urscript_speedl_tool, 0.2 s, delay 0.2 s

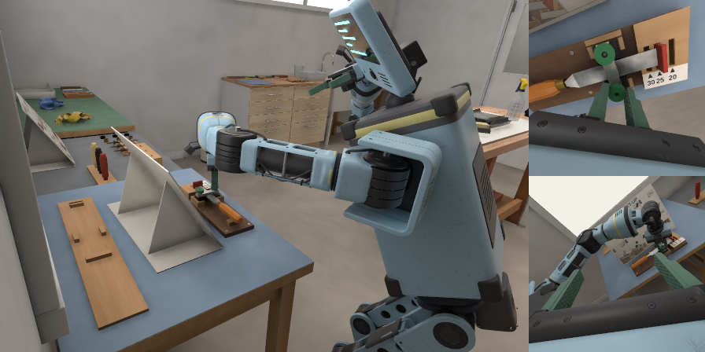R 191 149 1086, -80 37 -47, -35 34 87, 110. L -139 495 1064, 1 100 0, -13 0 99, 25. Base. Camera 567, 3 39 92, 100 -7 0

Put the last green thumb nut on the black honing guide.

speedl(in_tool([0.000, 0.000, 0.000, 0.00, 0.00, 0.00]), a=5) # right
rq_move(0) # right
speedl(in_tool([0.001, 0.000, 0.002, -0.04, 0.01, 2.09]), a=5) # left
rq_move(255) # left
set_base([0.000, 0.000, 0.00])
